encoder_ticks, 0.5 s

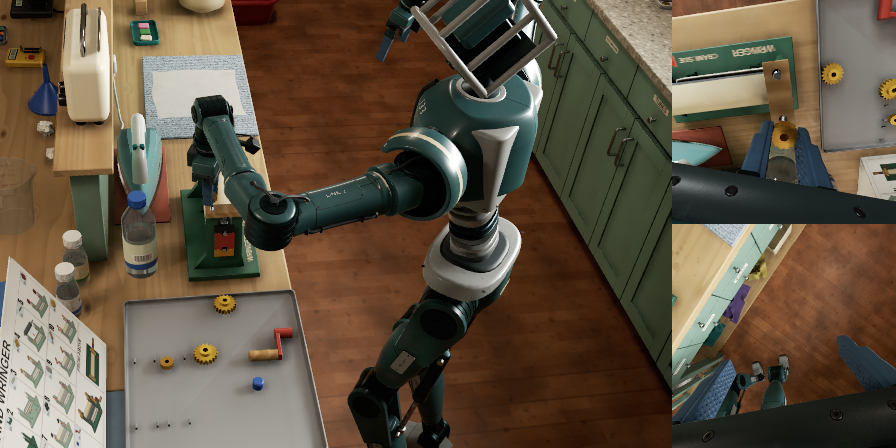R joints 135 74 -106 129 -76 94 -125, 356 -289 1193, 26 1 -96, 0 -100 -1, 110. L joints 93 65 -86 102 -87 97 58, 450 336 1086, 0 0 -100, -35 94 0, 24. Torso joints 472. Base. Camera -415 1521 2286, 33 -68 -65, -86 -50 9
3585,2893,836,3519,1186,3119,621,110,3107,2784,1075,3209,1053,3149,2708,24,472,0,0,2048

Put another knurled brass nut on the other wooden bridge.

3585,2891,836,3518,1186,3118,621,110,3090,2787,1069,3212,1041,3129,2706,14,472,0,0,2048
